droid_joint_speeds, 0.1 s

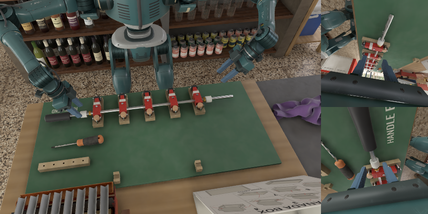R joints 95 67 -110 101 -72 65 117, 441 -292 901, 0 34 -94, -100 -1 0, 46. L joints 104 78 -108 101 -52 72 105, 415 306 987, 0 -61 -79, 100 0 0, 44. Torso joints 391. Base. Camera 1060 -48 1655, -61 9 -79, 15 99 0

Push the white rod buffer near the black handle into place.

[-0.20, -0.06, -0.05, 0.00, -0.10, -0.24, 0.01, 0.58, 0.00, -0.01, 0.00, 0.00, 0.00, 0.00, 0.00, 0.60, 0.000, 0.000, 0.000, 0.00]
